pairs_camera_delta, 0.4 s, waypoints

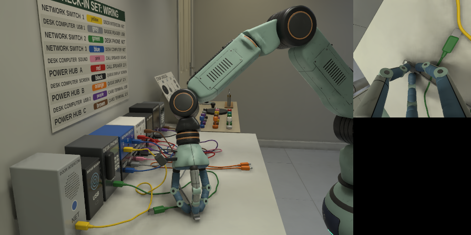R 42 214 683, 8 98 -20, -14 21 97, 14, tips 0 -12 148, 14 8 146, -14 8 147. Base. Camera 381, -1 -98 -22

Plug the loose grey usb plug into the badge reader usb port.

position x=+0 y=+5 z=+2 rotation rx=+0.9 ry=+0.0 rz=+0.0 grip=-14 thumb thumb_x=+0 thumb_y=+15 thumb_z=-8 index index_x=-15 index_y=-8 index_z=-9 middle middle_x=+16 middle_y=-8 middle_z=-9 | base forward=+0 left=+0 turn_left=+0.0
